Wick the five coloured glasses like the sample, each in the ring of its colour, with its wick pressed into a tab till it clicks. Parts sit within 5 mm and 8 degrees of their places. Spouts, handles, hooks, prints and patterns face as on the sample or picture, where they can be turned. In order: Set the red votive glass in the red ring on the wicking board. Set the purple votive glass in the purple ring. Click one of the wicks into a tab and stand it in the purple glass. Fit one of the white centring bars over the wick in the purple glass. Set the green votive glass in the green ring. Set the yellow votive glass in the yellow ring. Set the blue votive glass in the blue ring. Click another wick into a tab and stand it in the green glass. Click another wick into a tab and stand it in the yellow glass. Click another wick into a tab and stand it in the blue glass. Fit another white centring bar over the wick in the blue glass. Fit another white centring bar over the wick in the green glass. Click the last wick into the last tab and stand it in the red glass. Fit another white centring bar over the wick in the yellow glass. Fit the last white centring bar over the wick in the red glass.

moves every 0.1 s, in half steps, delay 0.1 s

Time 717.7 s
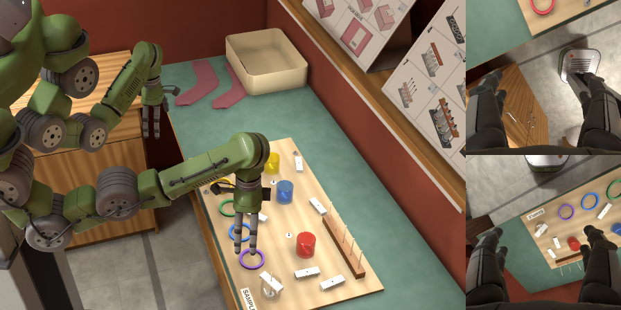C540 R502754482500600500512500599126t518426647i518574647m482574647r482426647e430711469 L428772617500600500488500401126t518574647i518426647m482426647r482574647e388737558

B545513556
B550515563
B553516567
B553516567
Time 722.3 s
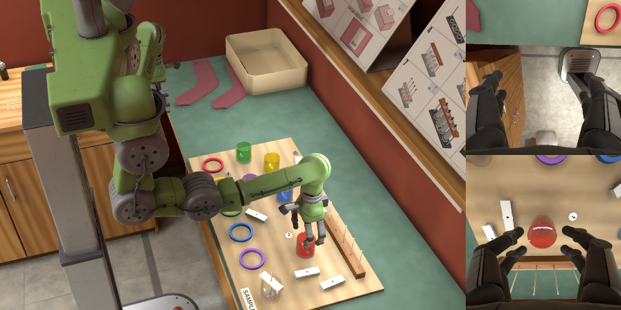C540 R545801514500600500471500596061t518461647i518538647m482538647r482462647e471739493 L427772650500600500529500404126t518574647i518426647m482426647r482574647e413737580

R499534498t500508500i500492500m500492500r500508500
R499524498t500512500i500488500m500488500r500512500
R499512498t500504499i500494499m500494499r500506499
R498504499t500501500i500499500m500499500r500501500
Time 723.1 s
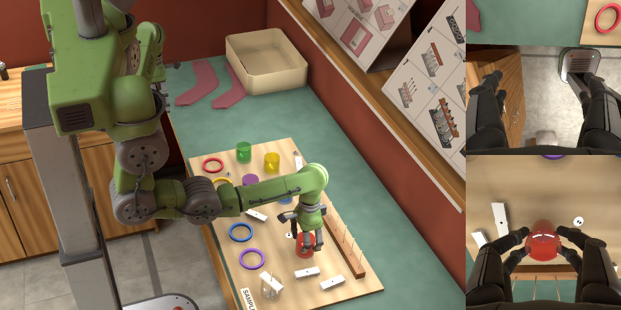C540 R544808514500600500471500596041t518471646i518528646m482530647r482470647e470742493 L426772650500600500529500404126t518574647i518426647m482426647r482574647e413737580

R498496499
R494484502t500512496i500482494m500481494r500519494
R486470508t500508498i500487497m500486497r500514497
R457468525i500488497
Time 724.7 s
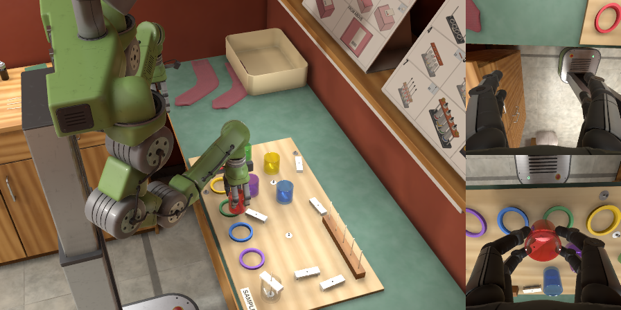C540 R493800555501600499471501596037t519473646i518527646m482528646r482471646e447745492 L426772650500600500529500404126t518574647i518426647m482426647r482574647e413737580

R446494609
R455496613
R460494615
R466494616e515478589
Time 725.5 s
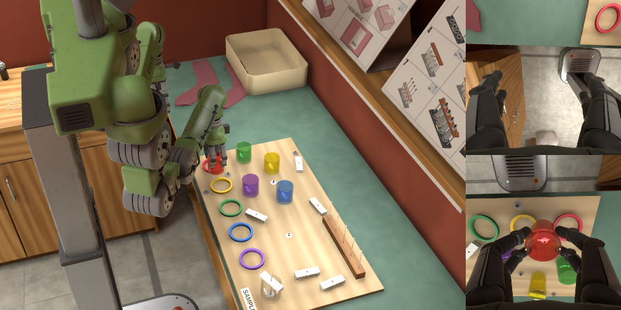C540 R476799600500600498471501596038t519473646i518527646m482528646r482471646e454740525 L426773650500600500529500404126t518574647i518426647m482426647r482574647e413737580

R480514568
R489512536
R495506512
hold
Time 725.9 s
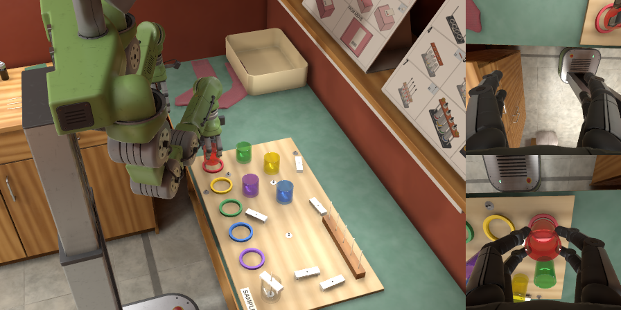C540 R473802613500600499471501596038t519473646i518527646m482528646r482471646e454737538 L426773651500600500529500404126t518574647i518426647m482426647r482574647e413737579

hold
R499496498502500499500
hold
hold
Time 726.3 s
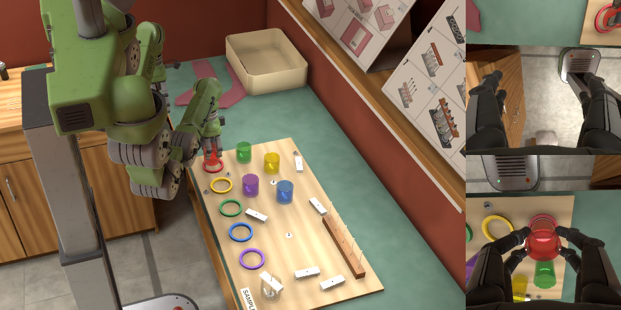C540 R473802613500600500471500596038t519473646i518527646m482528646r482471646e454737538 L426772650500600500529500404126t518574647i518426647m482426647r482574647e413737580

R504508499
R508516498
R506522498
R502520499
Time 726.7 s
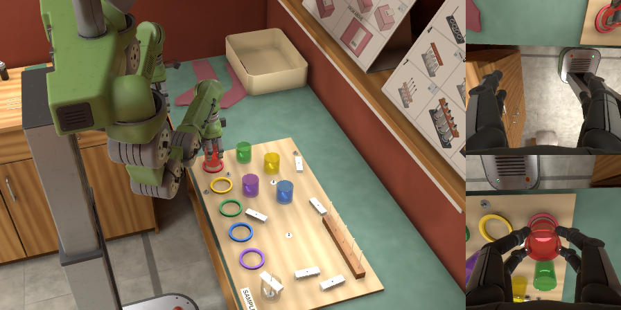C540 R474805613500600500471500596038t519473646i518527646m482528646r482471646e455738538 L426773650500600500529500404126t518574647i518426647m482426647r482574647e413737580

R499520498
R499516498t500508498i500488497m500487497r500514497
Rt500503499i500496499m500496499r500505499
R501510498t499500500i500501500m500501500r500500501
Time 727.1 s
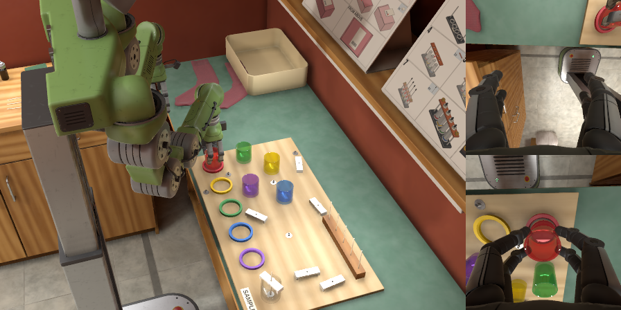C540 R474808613500600500471500596038t519472646i518526646m482528646r482471646e455739538 L426772650500600500529500404126t518574647i518426647m482426647r482574647e413737580

Rt500499500i500502500m500502500r500499500
Rt500499500i500502500m500502500r500499500
Rt500499499i500502500m500503500r500498499
Rt500496500i500506500m500506500r500495500
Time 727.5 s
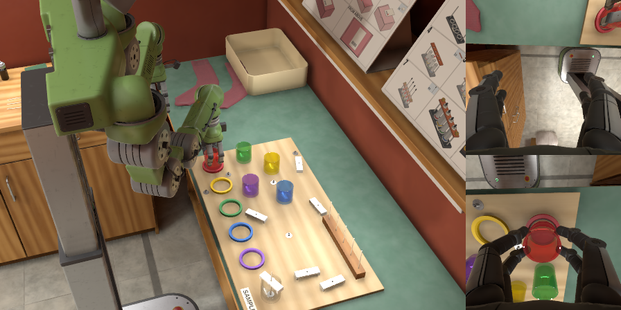C540 R474809613500600500471500596044t519469646i518529646m482530646r482469647e455739538 L426773650500600500529500404126t518574647i518426647m482426647r482574647e413737580

Rt499493500i500508500m500507500r500493500
Rt499493500r500495500
Rt500497500r500498500
hold
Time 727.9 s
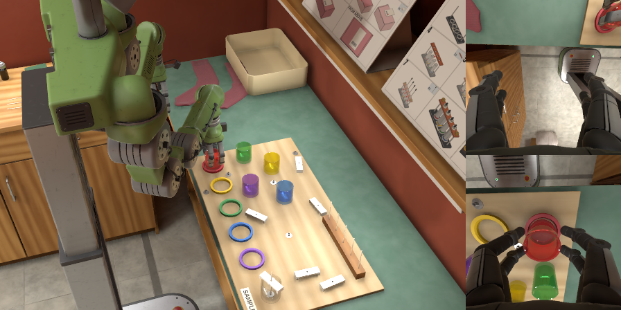C540 R474809613500600500471500596058t518462646i518536646m482536646r482463647e455739538 L426773650500600500529500404126t518574647i518426647m482426647r482574647e413737580

hold
hold
hold
R499498496
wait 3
R499476496
R499456496t500499500i500502500m500502500r500498500
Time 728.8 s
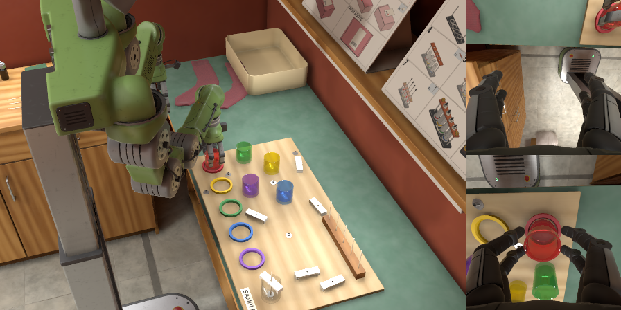C540 R474809613500600500471500596058t519463646i518537646m482537646r482463647e455739538 L426773650500600500529500404126t518574647i518426647m482426647r482574647e413737580

R506448490
R515456479
R534464459
R553474439
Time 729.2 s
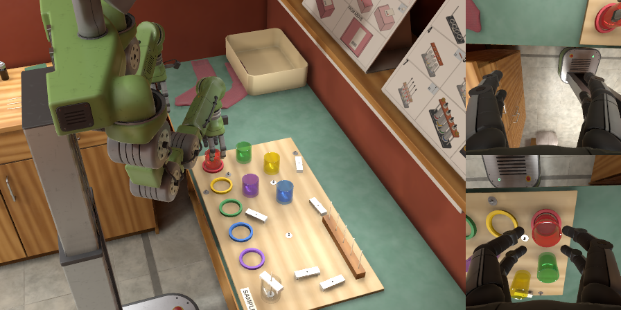C540 R478798609500600501471500596061t519462646i518538646m482538646r482462647e456737534 L426773650500600500529500404126t518574647i518426647m482426647r482574647e413737580

R564484426
R569486420e518502447 Le501502502
R569490420
R569492420
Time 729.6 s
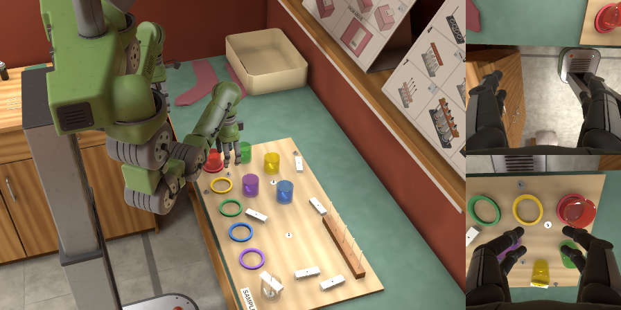C540 R491795594500600501471499596061t519462646i518538646m482538646r482461647e459739523 L427772650500600500529500404126t518574647i518426647m482426647r482574647e413737580

R568498423
R563502430
R547512447
R529520465
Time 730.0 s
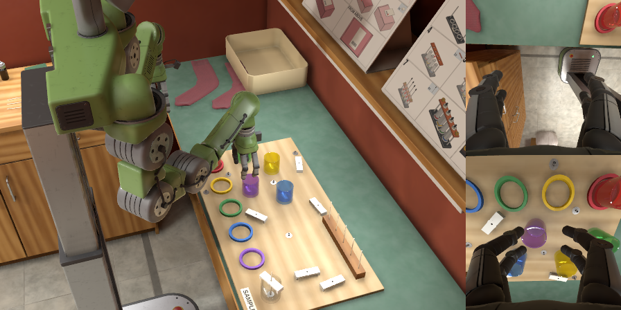C540 R503796581500600501471499596061t519462646i518538646m482538646r482461647e461740517 L426773650500600500529500404126t518574647i518426647m482426647r482574647e413737580

R512516482
R502508493
hold
hold
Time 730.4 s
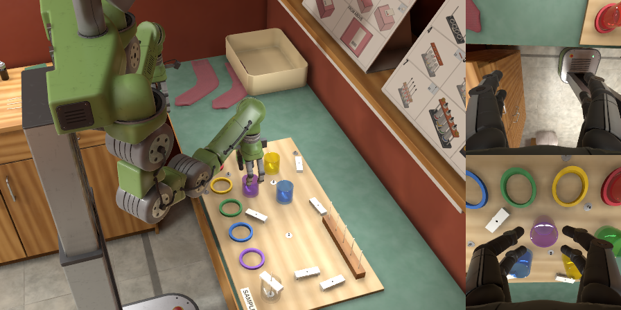C540 R506799578500600500471500596061t519462646i518538646m482538646r482461647e462741515 L426773650500600500529500404126t518574647i518426647m482426647r482574647e413737580

hold
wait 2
R499512498
R498526501
R498536501
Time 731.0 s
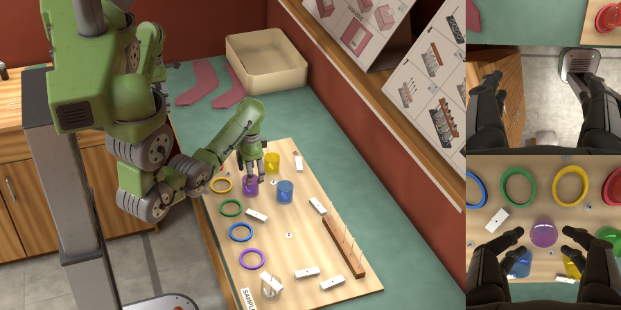C540 R506800578500600500471500596061t519462646i518538646m482538646r482461647e462742515 L426773650500600500529500404126t518574647i518426647m482426647r482574647e413737580

R498538501t500503500i500497500m500497500r500503500
R499534498t500508500i500492500m500492500r500508500
R499524496t500512500i500488500m500488500r500512500
R499510496t500503500i500496500m500496500r500505500
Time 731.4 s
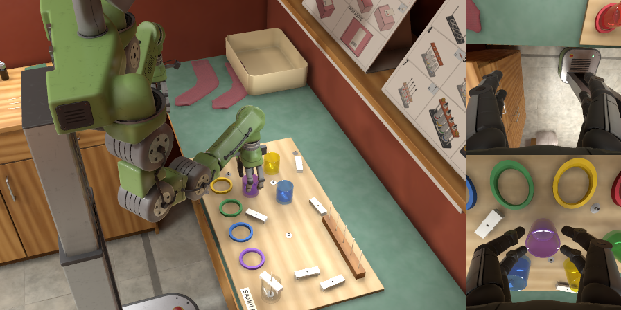C540 R506807579500600500471500596055t519465646i518536646m482536646r482464647e462745515 L427773650500600500529500404126t518574647i518426647m482426647r482574647e413737580

Rt500508498i500488498m500488498r500512497
Rt500513496i500480494m500480494r500520494
R498500499t500516496i500477493m500476493r500524493
hold
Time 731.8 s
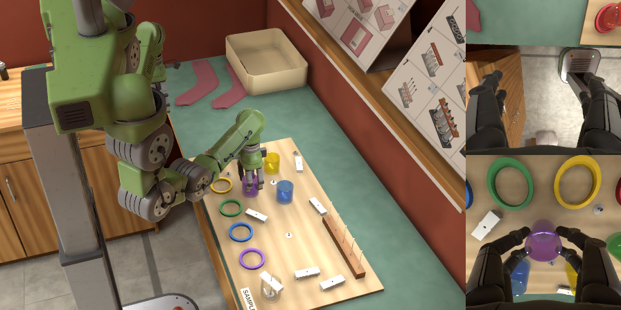C540 R506809579500600500471500596039t519473646i518527646m482528646r482472646e462745515 L426773650500600500529500404126t518574647i518426647m482426647r482574647e413737580

Rm500479494
R499496496
R498482494r500521493
R499468488t499513496i500480494m500480494
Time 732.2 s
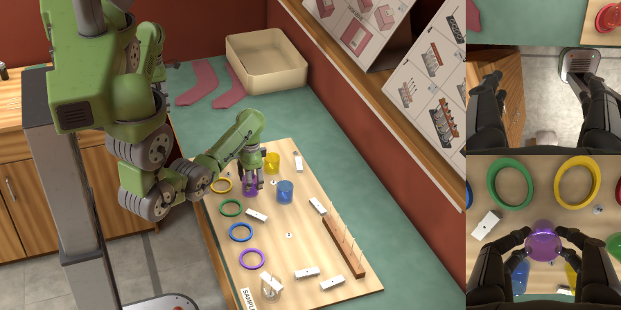C540 R506809578500600500471500596037t519474646i518527646m482527646r482473646e462745515 L426773650500600500529500404126t518574647i518426647m482426647r482574647e413737580

R500462463
R498464434t499512496i500481494r500520494
R497472407
R497482393
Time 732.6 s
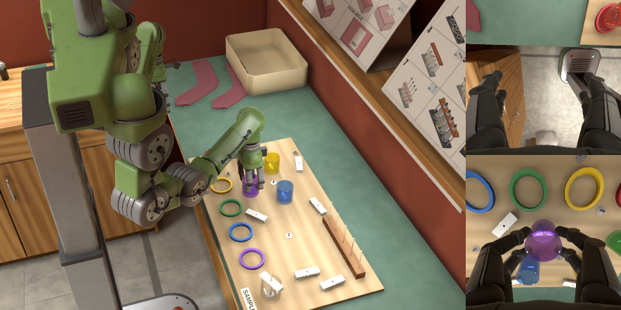C540 R506801570500600501471500596037t519473646i518527646m482527646r482473646e460745510 L427773650500600499529500404126t518574647i518426647m482426647r482574647e413737580

R496490385
R496494385
R498496384
R499498386t500513496i500480494m500479494r500521493
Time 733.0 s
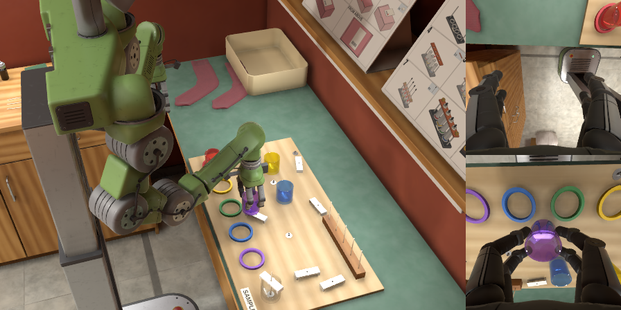C540 R505799547500600501471499596037t519473646i518527646m482527646r482473646e451746495 L426772650500600500529500404126t518574647i518426647m482426647r482574647e413737580

R496498385
R496500385
R496502385
R498506390
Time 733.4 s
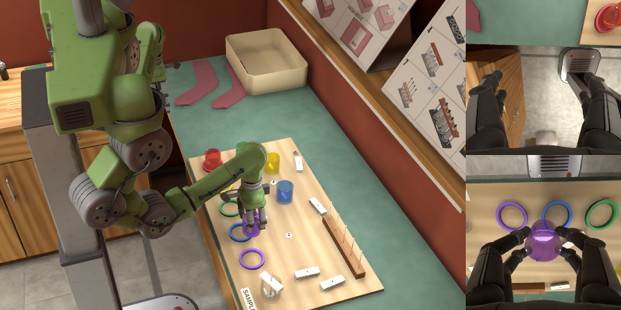C540 R505799524500600501471499596037t519473646i518527646m482527646r482473646e441745484 L426772650500600500529500404126t518574647i518426647m482426647r482574647e413737580

R498512411e464510489
R498518434e476518496
R498516463e487518499 Le500500500
R500508485
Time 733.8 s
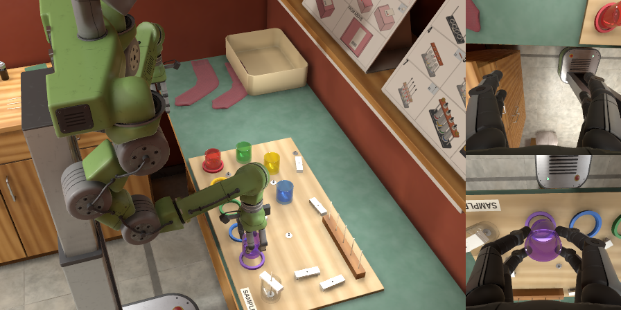C540 R504802508500600501471499596037t519473646i518527646m482527646r482473646e433747481 L426772650500600500529500404126t518574647i518426647m482426647r482574647e413738580

hold
hold
Ri500481495m500480494r500520494
hold
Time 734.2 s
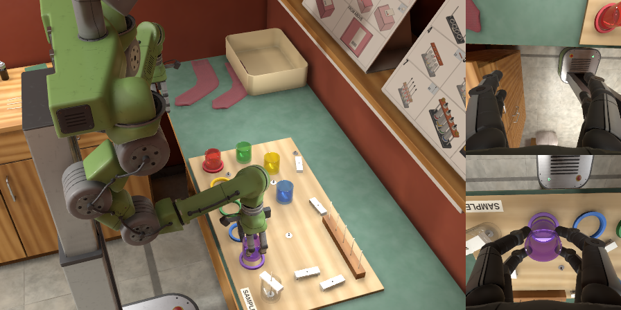C540 R505803507500600500471500596037t519473646i518527646m482527646r482473646e432748481 L426772650500600500529500404126t518574647i518426647m482426647r482574647e413737580

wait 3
R500500500
hold
R498500501
hold
Rt499512496i500482494m500481494
R500502500e500490500
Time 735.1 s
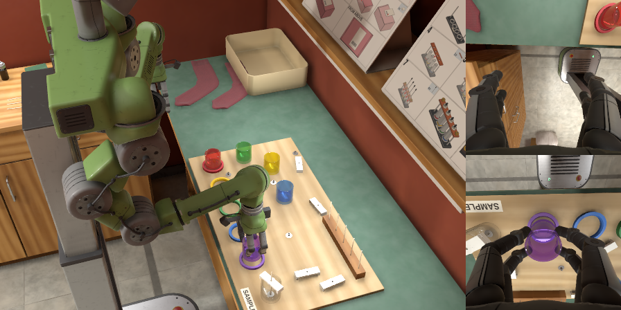C540 R505803507500600500471500596037t519473646i518527646m482527646r482473646e432748481 L426772650500600500529500404126t518574647i518426647m482426647r482574647e413737580

R500512500
R498524499i500481494
R498528499t500513496m500480494r500521494
R499524498t500510498i500485496m500484496r500516496
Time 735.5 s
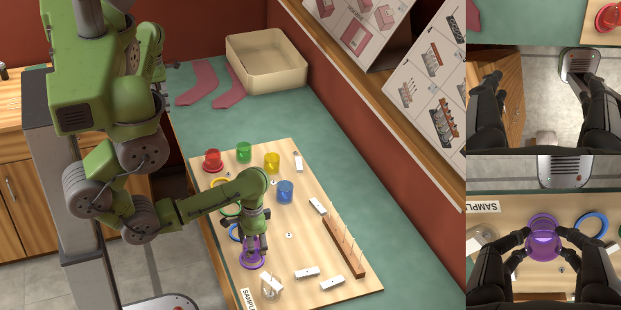C540 R504806507500600500471500596037t519473646i518526646m482527646r482473646e432748481 L426773650500600500529500404126t518574647i518426647m482426647r482574647e413737580

R500514500t500503499i500495499m500495499r500506499
Rt500499500i500501500m500501500r500499500
Rt500499500i500501500m500501500r500499500
Rt500498500i500502500m500502500r500499500
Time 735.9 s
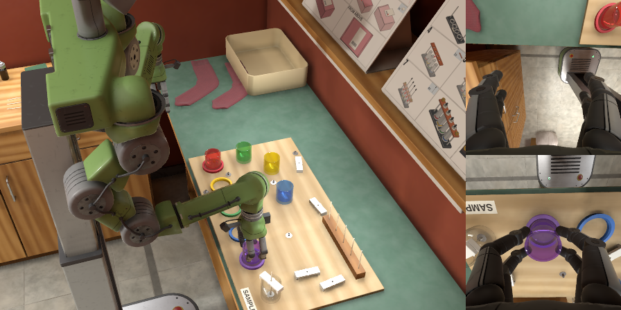C540 R505809507500600500471500596040t519472646i518528646m482529646r482471646e432749481 L426772650500600500529500404126t518574647i518426647m482426647r482574647e413737580

Rt500498500i500502500m500502500r500498500
Rt500494500i500506500m500506500r500495500
Rt499493500i500508500m500507500r500493500
hold
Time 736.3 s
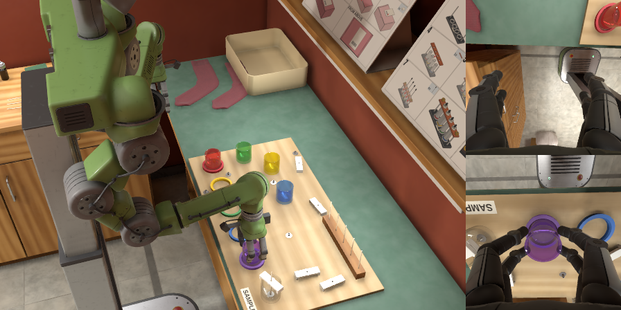C540 R505809507500600500471500596048t519467646i518532646m482532646r482467646e432749481 L426772650500600500529500404126t518574647i518426647m482426647r482574647e413737580

Rr500497500
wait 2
Rt500499501i500500501m500501501
Rt500494502i500505502m500506502r500494502
Rt500485503i500517503m500517503r500482503
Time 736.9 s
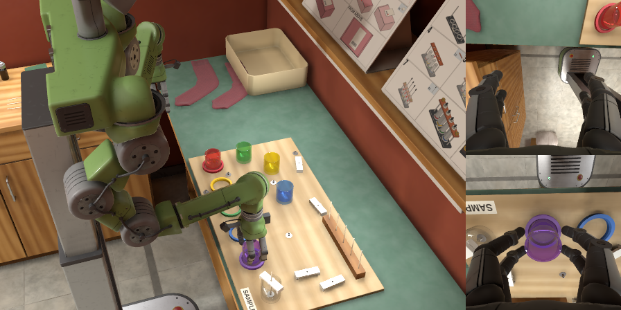C540 R505809507500600500471500596059t518463647i518537647m482537647r482463646e432749481 L426772650500600500529500404126t518574647i518426647m482426647r482574647e413737580

Rt500473502i500529501m500528501r500473502
Rt500471499i500530499m500530499r500471499
Rt500481498i500521497m500521497r500479497
Rt500488498
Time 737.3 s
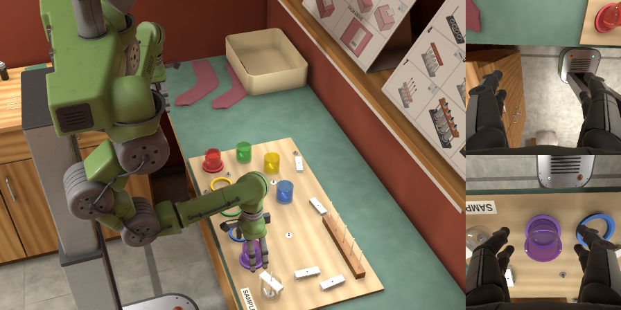C540 R505809507500600500471500596119t518433649i518568648m482568648r482434649e432749481 L426772650500600500529500404126t518574647i518426647m482426647r482574647e413737580

Rt500494499
Rt500497499
R499496498t500504500i500498500m500497500r500502500
R499476498t500510500i500492500m500491500r500508500
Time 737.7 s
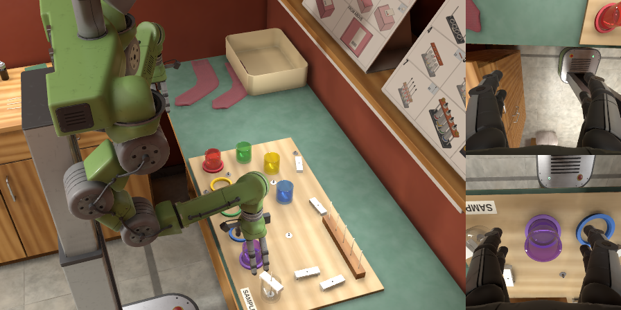C540 R505809507500600500471500596126t518425647i518573647m482573646r482427647e432749481 L426772650500600500529500404126t518574647i518426647m482426647r482574647e413737580

R502454499t500512500i500488500m500488500r500512500e505494503
R517446501500502500500t500510500i500489500m500489500r500511500e521496509
R538452502500506500500t500508500i500489500m500489500r500510500
R572460505500512500500t500506500i500489500m500488500r500511500
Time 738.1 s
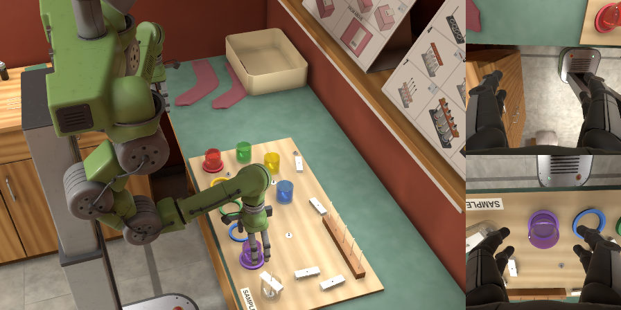C540 R507800507500600500472500596106t518439647i518561647m482560647r482440647e434748482 L426772650500600500529500404126t518574647i518426647m482426647r482574647e413737580

R600468507500516500500t500505499i500489500m500488500r500511500e594486532
R617474509500520500500t500506500i500489500m500488499r500511500e609484532
R618478506500520500500t500507500i500489496m500488494r500511496e612480529
R616480498500522500500t500508499i500489491m500488488r500511491
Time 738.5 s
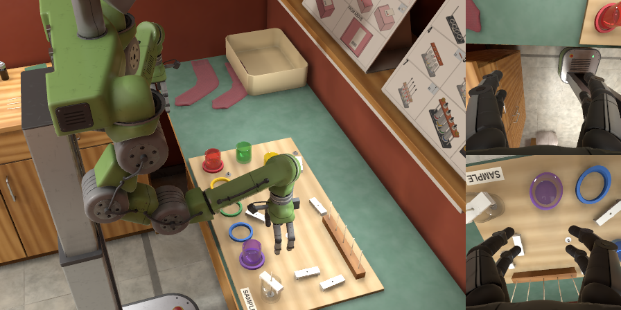C540 R527794509500600500484500599085t518446647i518547647m482545646r482453647e451745487 L426772650500600500529500404126t518574647i518426647m482426647r482574647e413737580

R616478490499522498500t500508499i500488485m500488485r500512486
R615478480501522498500t500509495i500489487m500489489r500511487
R613478472501522498500t500509492i500489492m500489495r500511492
R612478462499522498500t500510489i500489498m500490499r500510497
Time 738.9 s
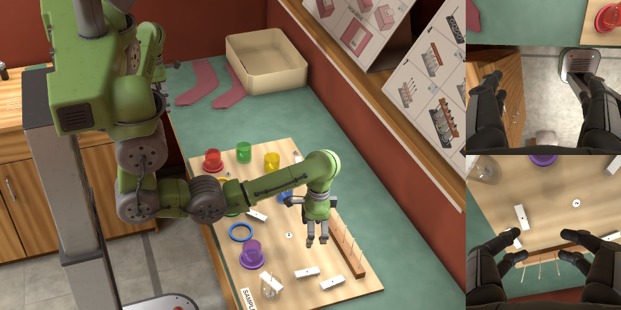C540 R551790507499600500499500600058t518458644i518531632m482530631r482469632e474740491 L427772650500600500529500404126t518574647i518426647m482426647r482574647e413737580

R610480456499522498500t500512488i500489499m500488500r500510499
R606486449499522498500t500510492i500490500m500495500r500511500
R602496448501520496500t500508496i500495500m500495500r500505500
R585514455501516496500t500506499i500496500r500505500
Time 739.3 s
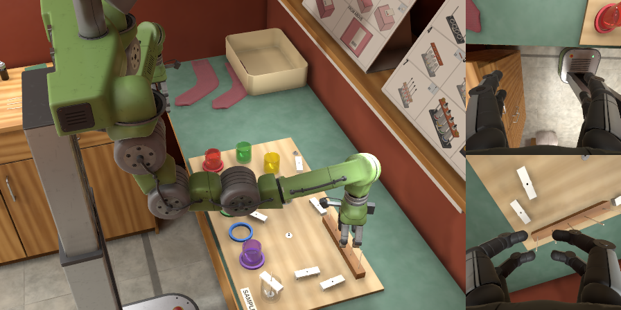C540 R573787498498600500514500599032t518471631i518519631m482519631r482481631e495732490 L427772650500600500529500404126t518574647i518426647m482426647r482574647e413737580

R563532466499514496500t500505500r500502500
R534546482499510498500t500507500
R512552492t500506500
R499552498t500506500
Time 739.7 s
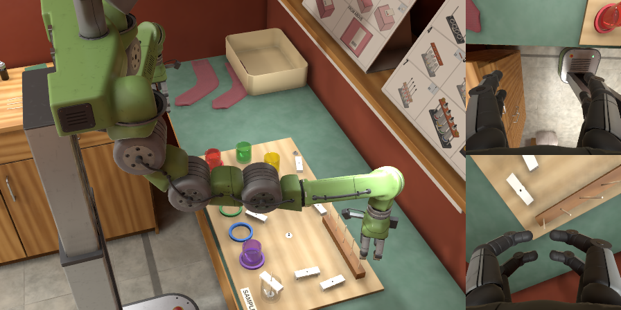C540 R585795492499600500523500597021t518480631i518517631m482517631r482483631e509728488 L427772650500600500529500404126t518574647i518426647m482426647r482574647e413737580

R496542501t500501499i500496499m500496499r500504499
R496526501t500501500i500499500m500499500r500501500
R498514501t500501500i500501500
Rr500498500
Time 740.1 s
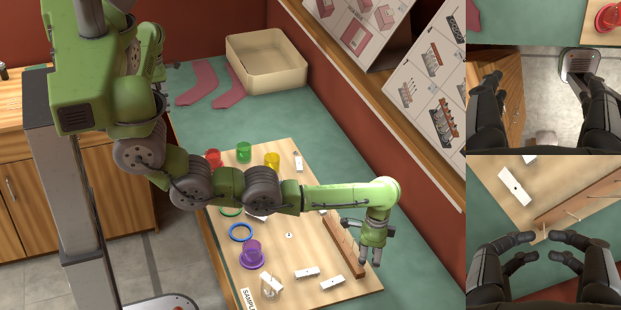C540 R585801492499600500523500597017t518483631i518515630m482515631r482485631e508730488 L427772650500600500529500404126t518574647i518426647m482426647r482574647e413737580

Ri500501500m500501500
Rr500499500
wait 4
R496496499
hold
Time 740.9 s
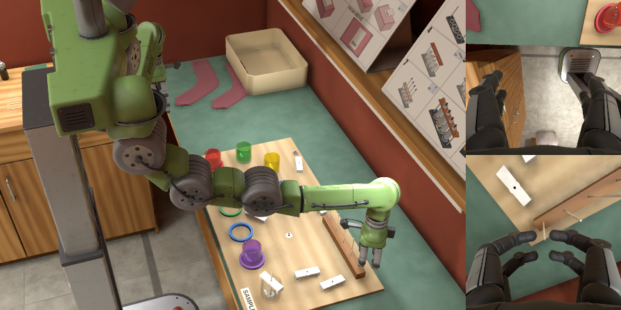C540 R585802492500600500523500597017t518483631i518517630m482516631r482483631e508730488 L427772650500600500529500404126t518574647i518426647m482426647r482574647e413737580

hold
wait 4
R499498502
R499498504
hold
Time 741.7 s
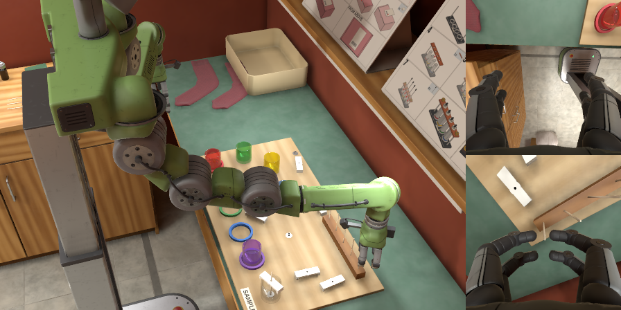C540 R585801492500600500523500597017t518483631i518517630m482516631r482483631e508730488 L427772650500600500529500404126t518574647i518426647m482426647r482574647e413737580

hold
hold
R496498501
hold
hold
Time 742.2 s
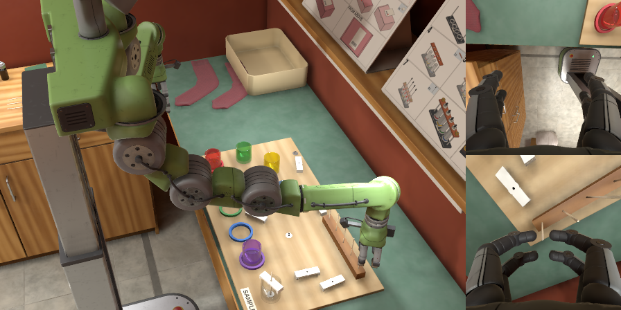C540 R585801493500600500523500597017t518483631i518517630m482516631r482483631e508730488 L427772650500600500529500404126t518574647i518426647m482426647r482574647e413737580

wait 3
R498498499
hold
hold
R498498499
hold
hold
Rt500505500i500495500m500495500r500505500
hold
Rt500505500i500495500m500495500r500505500
Rt500504500i500495500m500495500r500505500
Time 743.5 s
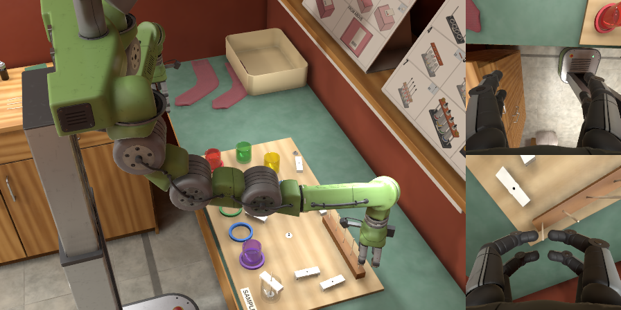C540 R585801493500600500523500597009t518488631i518513630m482512631r482487631e508730488 L427772650500600500529500404126t518574647i518426647m482426647r482574647e413737580

Ri500495500m500495500r500505500
Rt500503500i500495500m500495500r500505500
Rt500504500i500495500m500495500r500505500
Rt500500499i500499500m500499500r500501500
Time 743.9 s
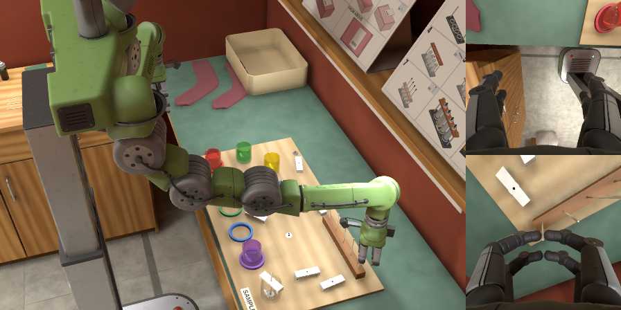C540 R585801493500600500523500597001t518491631i518508631m482508631r482492631e508730488 L427772650500600500529500404126t518574647i518426647m482426647r482574647e413737580

Rt500502497i500495496m500495496r500505496
Rt500506495i500489493m500490493r500510493
Rt500509494i500487490m500487490r500513490
Ri500488492m500488492r500512492
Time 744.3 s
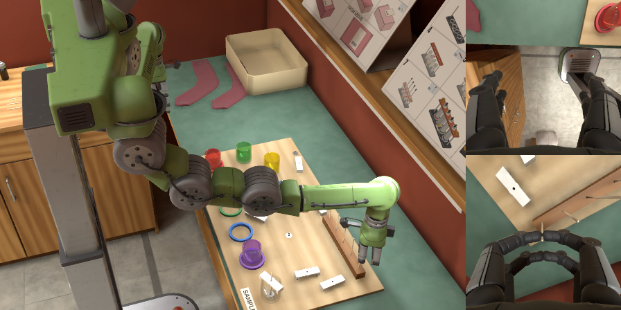C540 R585801493500600500523500597000t518492630i518506629m482506630r482494630e508730488 L427772650500600500529500404126t518574647i518426647m482426647r482574647e413737580

Ri500487492m500487492r500513492
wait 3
R498480499
R498462499
R498448501
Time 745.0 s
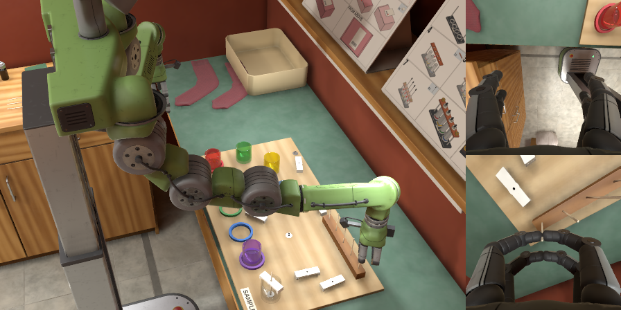C540 R585800493500600500523500597000t518492630i518506630m482506630r482494630e508730488 L427772650500600500529500404126t518574647i518426647m482426647r482574647e413737580

R493448504
R474456518
R452468536
R432480554
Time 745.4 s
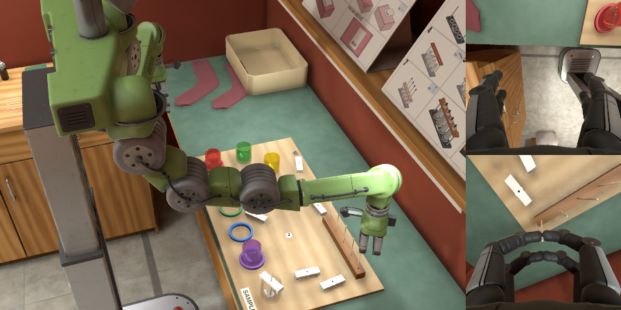C540 R583790494500600500523500597000t518492630i518506630m482506630r482494630e506729488 L427772650500600500529500404126t518574647i518426647m482426647r482574647e413737580

R421486566
R412494571
R412496571
R412500573
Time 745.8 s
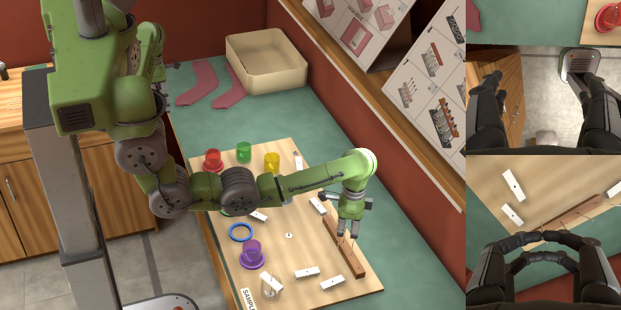C540 R566787508501600500523500597000t518492630i518506630m482506630r482494630e489737494 L426772650500600500529500404126t518574647i518426647m482426647r482574647e413737580

R414502572
R414506570
R417508567500502500500
R434514552e455514509
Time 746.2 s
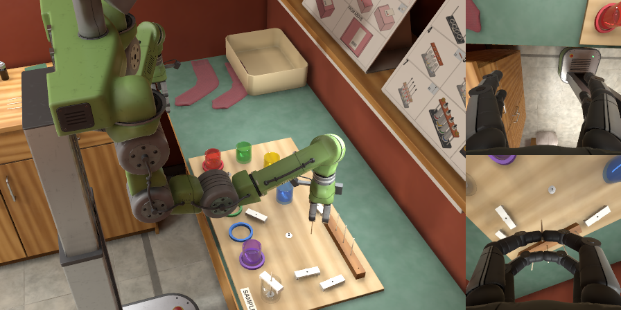C540 R551787521501600500523500597000t518492630i518506630m482506630r482494630e479741497 L427772650500600500529500404126t518574647i518426647m482426647r482574647e413737580

R452520536501500502500
R476516517
R491512507
hold
